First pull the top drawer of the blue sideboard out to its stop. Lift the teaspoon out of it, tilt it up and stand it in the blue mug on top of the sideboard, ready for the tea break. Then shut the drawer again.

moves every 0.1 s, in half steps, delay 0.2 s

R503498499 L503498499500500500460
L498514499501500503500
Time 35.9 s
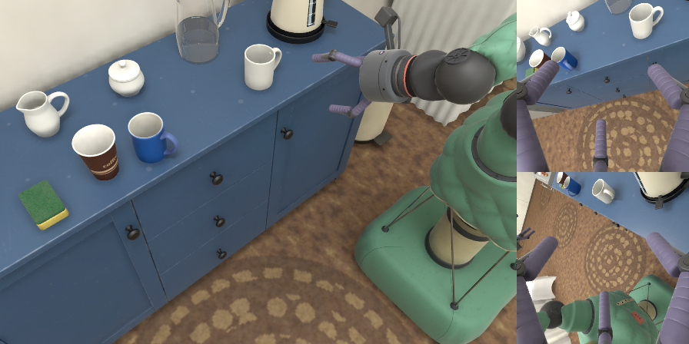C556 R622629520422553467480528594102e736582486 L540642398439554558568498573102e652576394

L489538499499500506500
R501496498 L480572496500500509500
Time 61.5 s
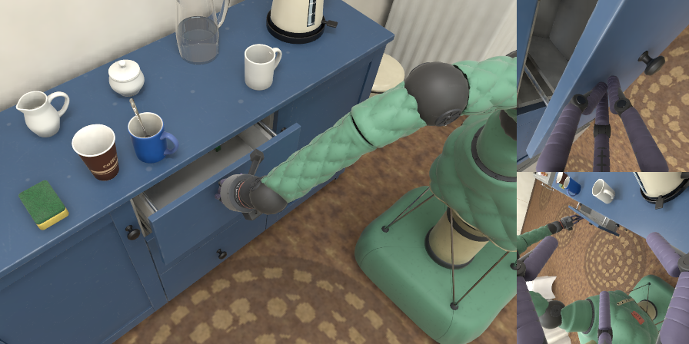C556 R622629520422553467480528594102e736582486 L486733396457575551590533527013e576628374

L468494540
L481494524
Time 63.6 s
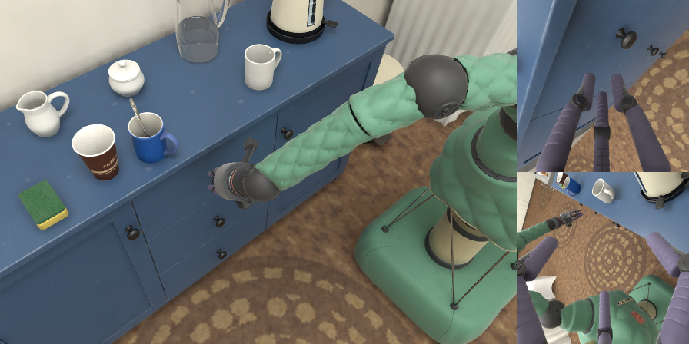C556 R622629520422553467480528594102e737582485 L485727397456574551590534528030e577624375

L526480473501502498540
L514490487501502498534
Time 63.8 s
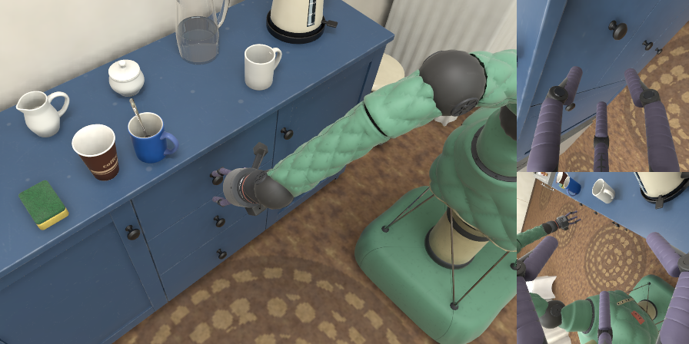C556 R622629520422553467480528594102e737582485 L490724391456574551590534528057e581620373

hold
hold
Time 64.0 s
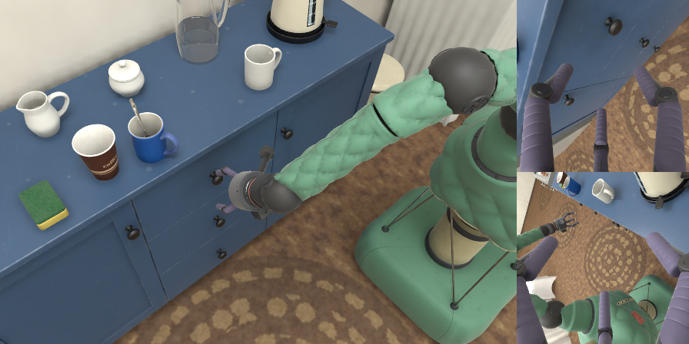C556 R622629520422553467480528594102e737582486 L492722388456574551590534527076e583619372

hold
hold
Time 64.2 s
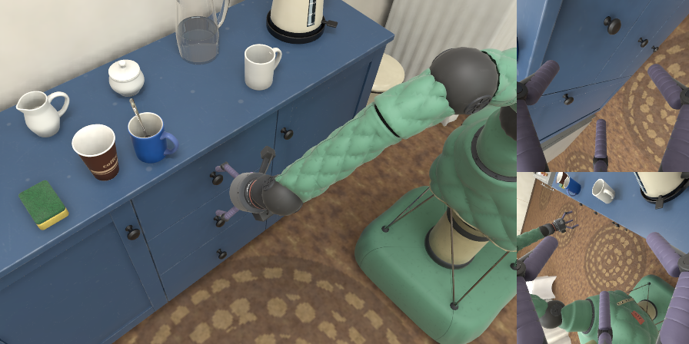C556 R622629520422553467480528594102e736582486 L493722387457574552590533527102e583618371

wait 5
L502494501
hold
hold
L502496501
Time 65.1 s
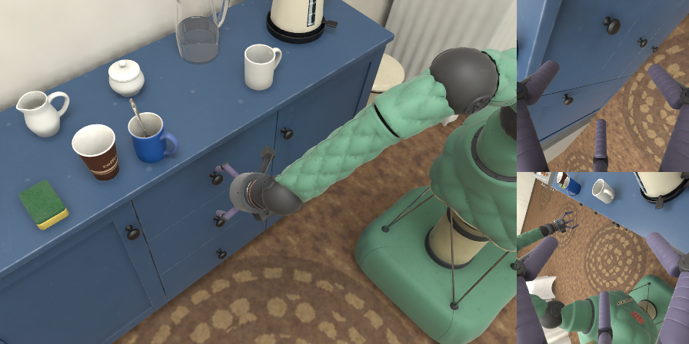C556 R622629520422553467480528594102e737582486 L493722387457574552590533527102e583618371

hold
hold
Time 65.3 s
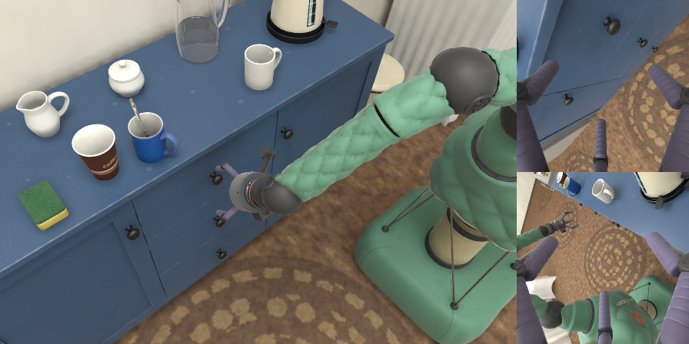C556 R622629520422553467480528594102e737582486 L493721387457574552590533527102e583618371

hold
hold
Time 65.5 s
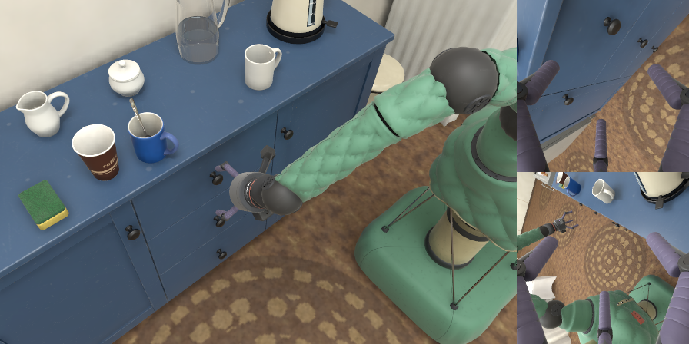C556 R622629520422553467480528594102e737582486 L493722388457574552590533527102e583618371

hold
hold
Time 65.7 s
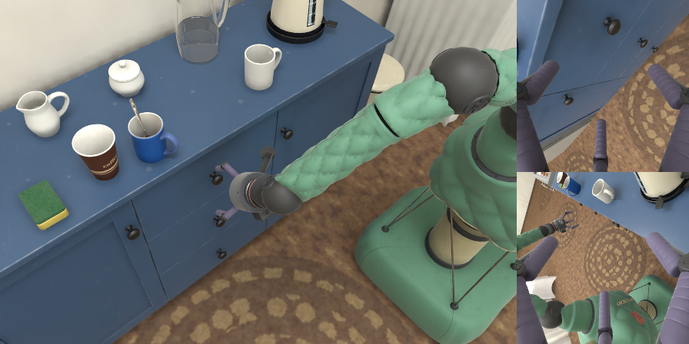C556 R622629520422553467480528594102e737582486 L493722388457574552590533527102e583618371

hold
hold
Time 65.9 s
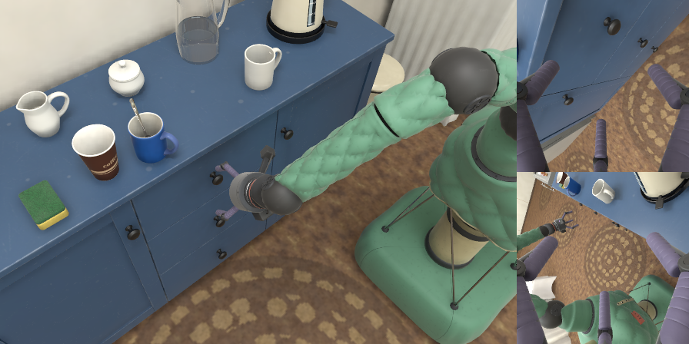C556 R622629520422553467480528594102e737582486 L493722388457574552590533527102e583618371

done
